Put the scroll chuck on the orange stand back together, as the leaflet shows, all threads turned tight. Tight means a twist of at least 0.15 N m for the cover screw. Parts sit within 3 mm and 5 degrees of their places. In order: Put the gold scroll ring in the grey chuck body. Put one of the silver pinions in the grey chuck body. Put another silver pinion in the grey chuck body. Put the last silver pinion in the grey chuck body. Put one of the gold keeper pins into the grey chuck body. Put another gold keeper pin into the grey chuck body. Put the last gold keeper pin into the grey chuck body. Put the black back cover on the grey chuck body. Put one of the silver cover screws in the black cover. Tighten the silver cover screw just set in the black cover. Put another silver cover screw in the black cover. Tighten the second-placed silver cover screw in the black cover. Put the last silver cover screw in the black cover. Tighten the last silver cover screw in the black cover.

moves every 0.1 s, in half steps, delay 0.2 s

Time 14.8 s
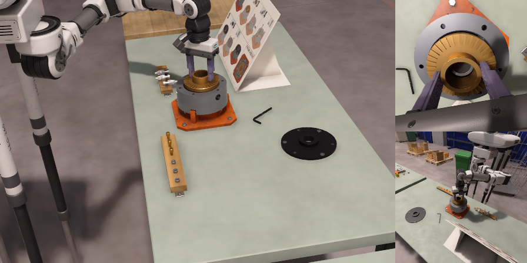C533 R490713651500600500414500552058e417665704

hold
hold
R500492500
R500496500
R500512500
R500528500
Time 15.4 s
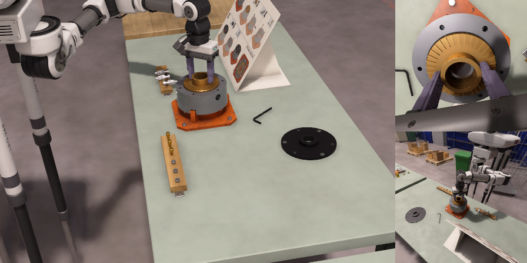C533 R490715651500600500414500552058e417665704

R502536501
R502532501
R500518500
hold
R500498500
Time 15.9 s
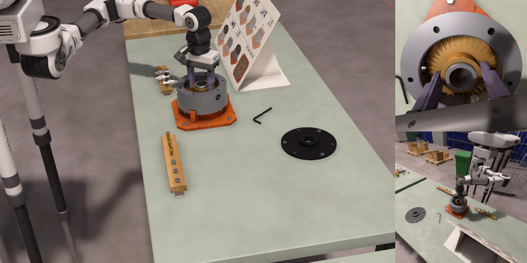C533 R490723651500600500414500552058e417670705

hold
R500504500500500500510
R500504500500500500509
hold
hold
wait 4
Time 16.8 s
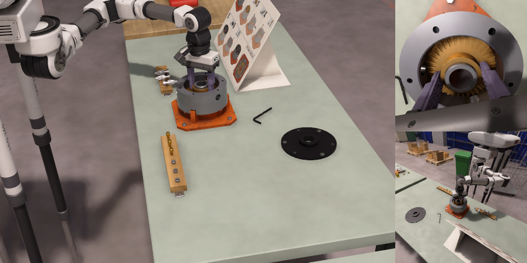C533 R490723651500600500414500552058e417670705

hold
R500500500
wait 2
R500468500
R498438503500496500500
R489428514500480500500
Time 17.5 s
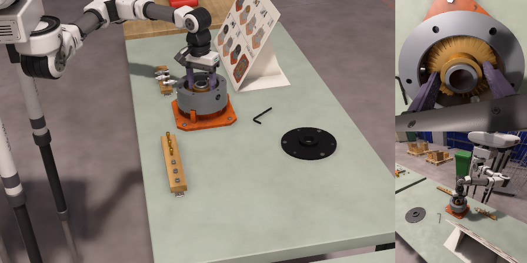C533 R490723651500600500414500552067e417669705

R479440527500460500464
R467474541500438500500
R460508553500420500500
R457524558500412500500
R457526558500412500500
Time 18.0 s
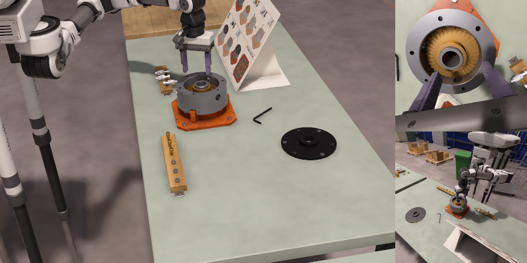C533 R484710658500600500402500518050e407662708

R455526557499414502500
R455526557499412502500
R457524558500412500500
R457524558502412501500e436504507
R455526557502412501500
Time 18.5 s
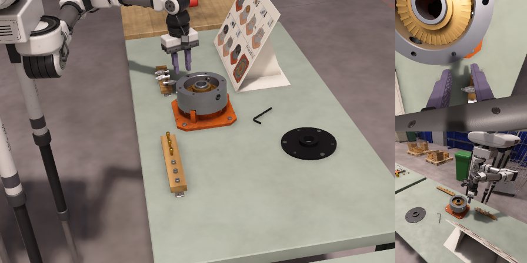C533 R472717673500600500420500440031e388662712

R457526558500412500500
R457526558500414500500
R457528553500418500500
R467538541500436500500
R480544528500458500500
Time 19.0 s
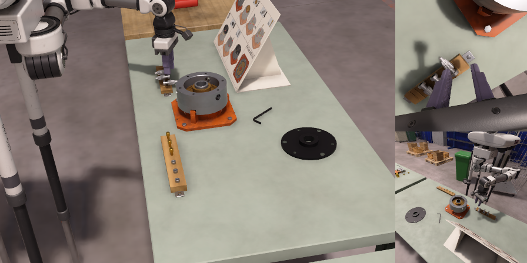C533 R460724689500600500488500401031e371663712

R492532514500478500500
hold
hold
hold
hold
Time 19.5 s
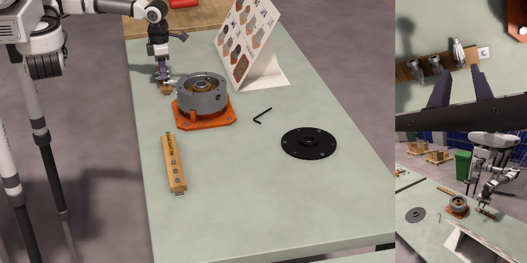C533 R456731694500600500516500401031e368666712

R498514499
R497530498
R497536498
R498534499
R500522500
hold
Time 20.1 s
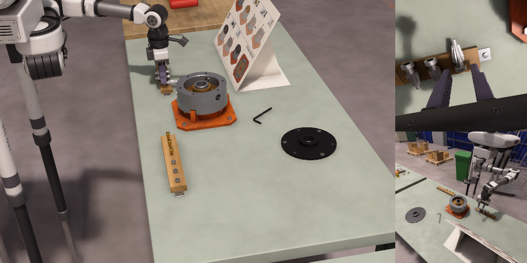C533 R455737693500600500515500401031e368669712

hold
R500498500500500500469
hold
hold
hold
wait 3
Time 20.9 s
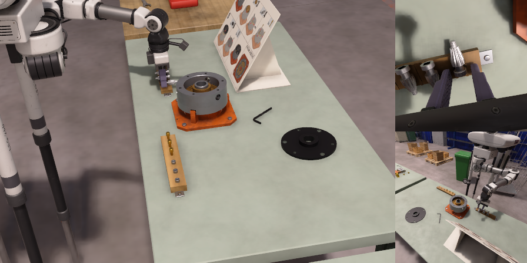C533 R455739693500600500515500401031e368669712

hold
hold
hold
R500476500
R500450493
R499438468e504472498
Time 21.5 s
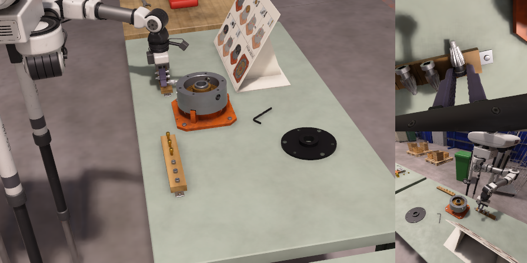C533 R456737693500600500515500401018e368668712

R498442442e513476499
R499460419
R499480407
R499492403
R498494402
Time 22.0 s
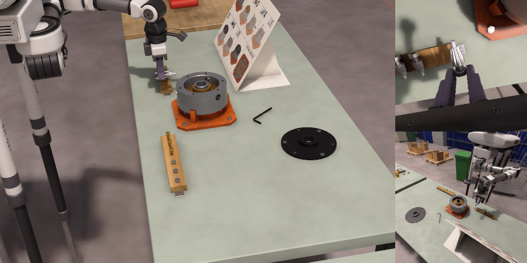C533 R456725677500600501516501401018e372662712

R498494402
R498494405
R500494413
R499494426
R499496457e536502494
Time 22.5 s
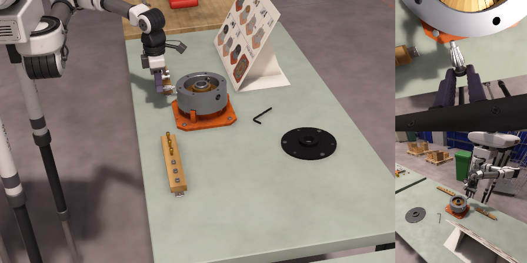C533 R456723651500600501516501401018e388658711

hold
hold
hold
R516500501500502500500
R531498503
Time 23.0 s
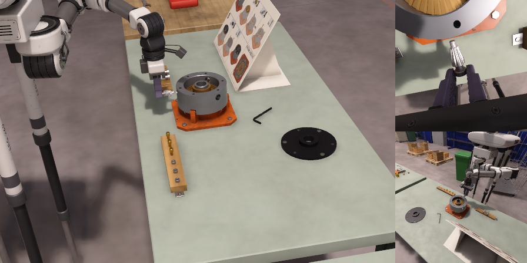C533 R456723646500600500515500401018e393658710

R537498504
R536498506
R535500505
R531500503
R520500503
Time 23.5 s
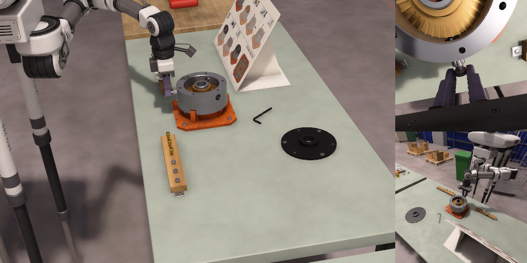C533 R465723647500600500515500401018e399658709

hold
R502500501
hold
R500502500500500500510
R500502500500500500508
hold
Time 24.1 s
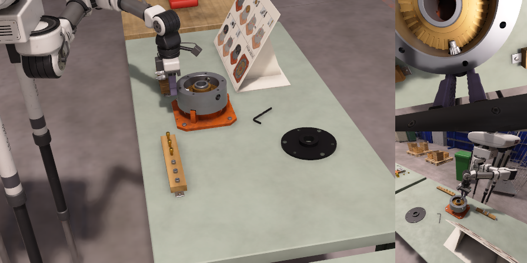C533 R467723648500600500515500401018e401658709

hold
R496500500
R481502500
R470504503
R479502515
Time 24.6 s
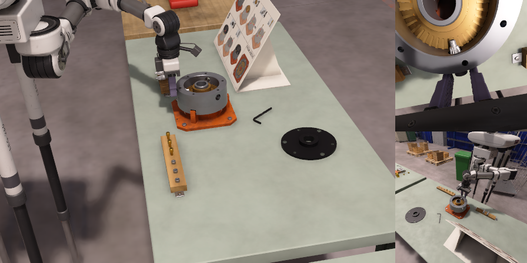C533 R466723648500600500515500401026e400658709

R493500526
R508500521
R520500510
R524500503
R522500502
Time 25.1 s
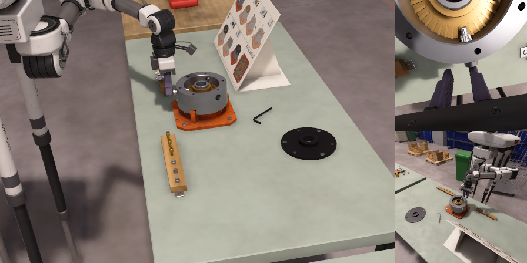C533 R465723652500600500515500401026e396659710

R513500501
R509500501
hold
hold
R502476501
R493454503
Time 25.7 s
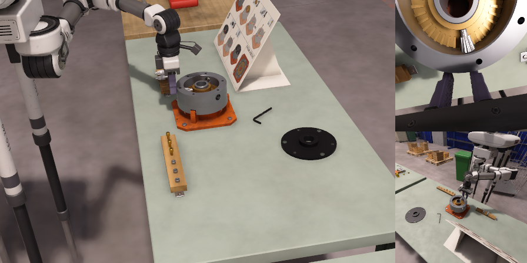C533 R467723652499600500514500401026e398659710

R492438521
R491442544500500500505
R493476571
R494516588500498500500
R493536595
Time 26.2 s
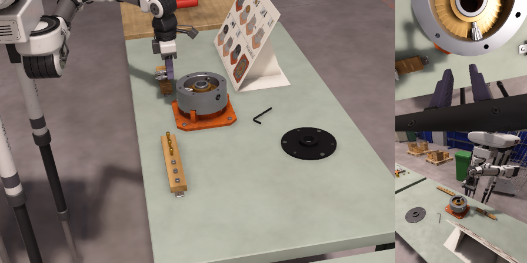C533 R465712661500600500514500401030e389654710

R494540593
R494542593
R494544593e462534504
R494544593500498500500e467532503
R493540590e470530503
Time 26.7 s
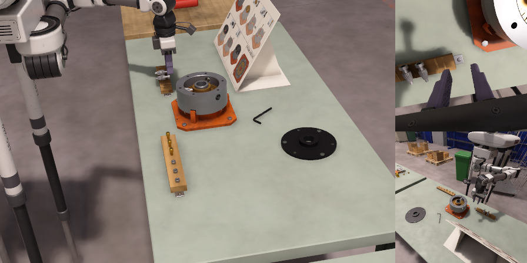C533 R462724688500600500515500401031e376662712

R494536581
R494532570
R498520541
hold
R502500501
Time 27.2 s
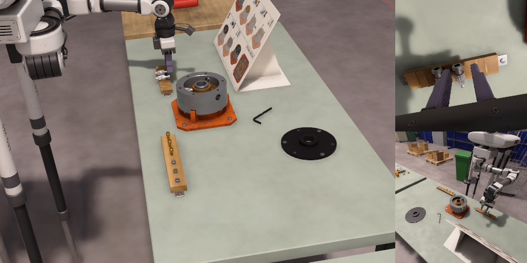C533 R461731705500600500516500401031e371668712

hold
R500502500
R497514501
R496528500
R498536499
R498534499
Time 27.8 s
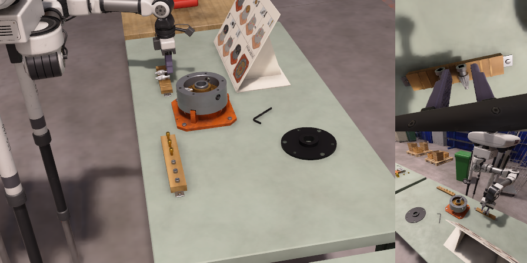C533 R461733706500600500516500401031e371670712

R500520500
hold
hold
R500500500500500500469
hold
hold
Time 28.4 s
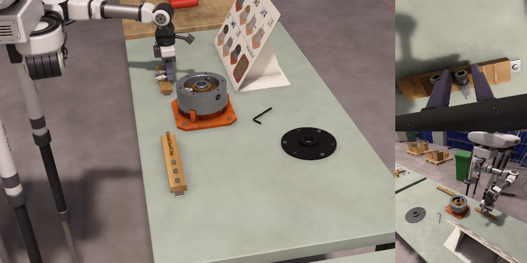C533 R460739705500600500516500401031e371672713

hold
hold
hold
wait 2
R500474500
R504446498500498500500
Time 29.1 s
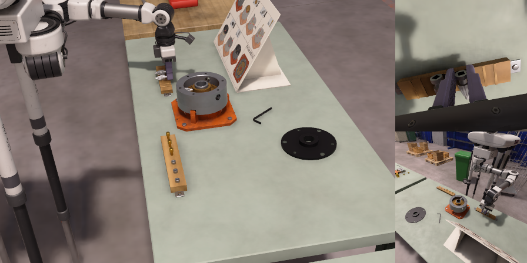C533 R460739705500600500516500401018e371672713

R523436486500482500500
R547444473499466502500
R571462462499450502500
R582482455500440500500
R587492451500436500500
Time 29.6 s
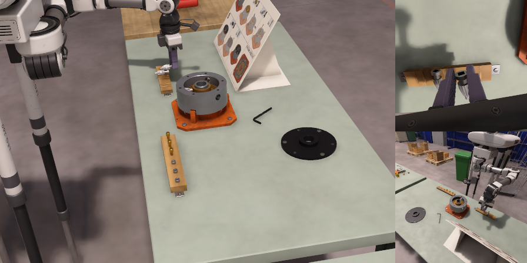C533 R470726701499600500538500408018e381665712

R590494450500436500500
R590494450500436500500e595496479
R585494451500436500500e588502477
R574494457501444498500e577500475
R562494465501456498500e563494475
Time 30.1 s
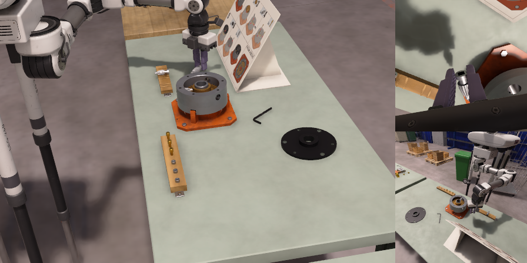C533 R496724687499600500586500450018e406663708

R536496480500474500500
hold
hold
hold
R493500484501500498500
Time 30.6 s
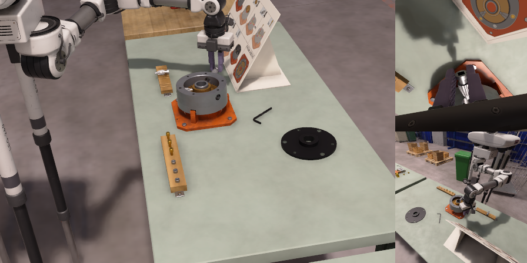C533 R502723683500600500593500464018e415662705

R487500471
R485498467
R485498467
R488500467
R489500469
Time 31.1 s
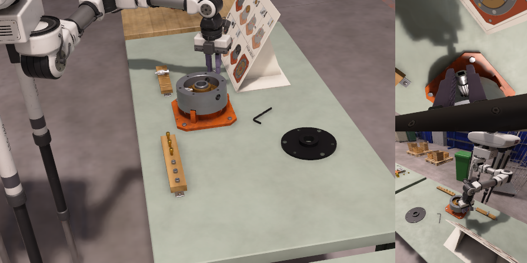C533 R499723677501600501593500464018e414661705

R494502480
hold
R501502498
hold
R501502498500500500510
R501502498500500500508
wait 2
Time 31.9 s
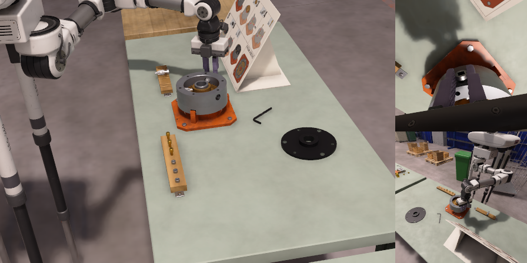C533 R498723673500600501593500464018e414660705

hold
hold
R501500506
R506502518
R505504529
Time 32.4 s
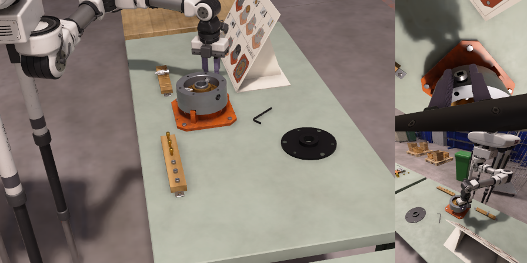C533 R498723673500600501593500464026e414661705

R490502527
R477500514
R478498498
R486500484
R489500479
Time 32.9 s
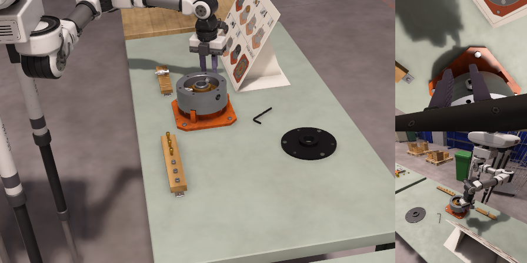C533 R495723677500600501593500464026e410661707

R491500480
R494500487
R497500493500500500500
hold
hold
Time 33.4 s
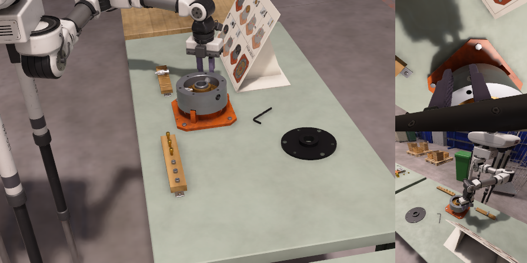C533 R494723674501600501594500465026e410660707

R495488511499506502500
R491478530499516502505
R479486560500534500500
R464508581500548500500
R451522590500556500500
R446524586500558500500
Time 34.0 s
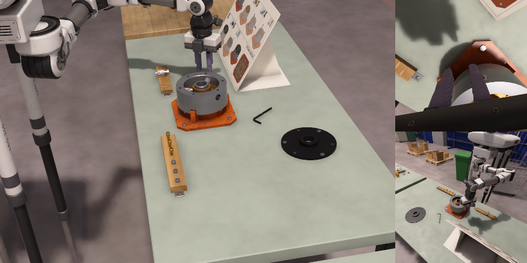C533 R490721682500600501586500449026e402660709

R439524579500558500500
R433524576500558500500
R427524572500558500500
R425522567500556500500
R434520556500550500500
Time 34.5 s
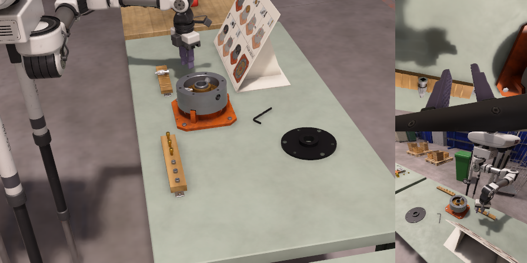C533 R474727704500600500548500412031e381666713

R449516544500540500500
R471510524502522501500
hold
hold
hold
